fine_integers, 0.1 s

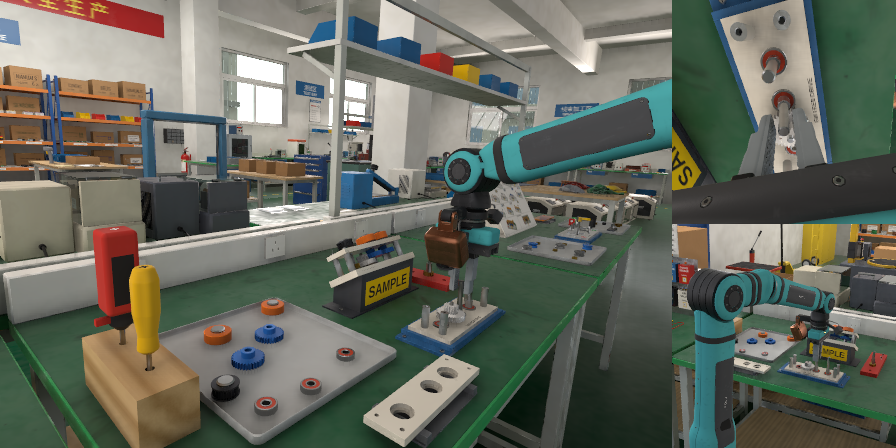R 540 -279 81, 0 0 -100, -94 34 0, 19. Camera 500 513 340, 36 -91 -19, -93 -37 4
54012,-27935,8095,17997,-25730,-14,1880

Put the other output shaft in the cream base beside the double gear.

54014,-27967,8252,17997,-25732,-12,1880
